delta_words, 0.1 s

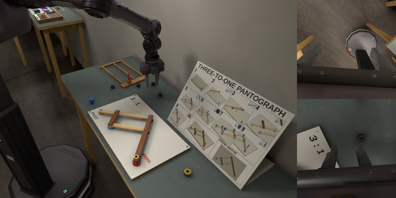R 11 616 962, -1 100 0, 95 0 33, 40. L -790 349 1440, 0 100 0, 93 0 -38, 110. Base. Camera 704, -1 60 80, 100 1 0

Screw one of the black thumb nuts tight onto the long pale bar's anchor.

R right 4 down 1 away 53 ccw 8 L right 0 B500500500
